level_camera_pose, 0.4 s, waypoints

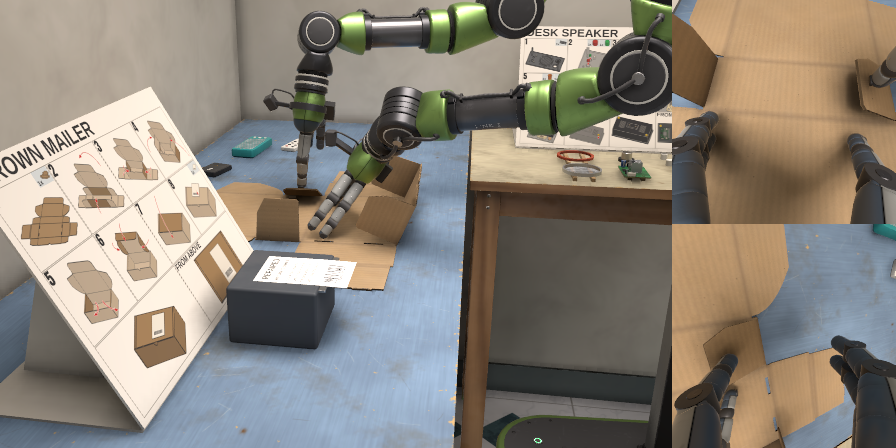R -55 380 1359, -5 92 39, 18 -38 91, 102, tips 0 -61 150, 12 59 150, -12 58 150. L -17 435 1208, -58 81 6, 15 3 99, 126, tips 0 78 144, 12 -76 146, -12 -80 143. Base. Camera 1252, 0 35 94, 100 1 0
R486595590495592539518462591102t500500500i500500500m500500500 L496609552442581506515503599126t500500500i500500500m500500500 B500500500

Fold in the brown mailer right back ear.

R484590587498595531516469594092t500506500i500495499m500495500 L496612551443582505515505599123t500492503i500505502m500509504
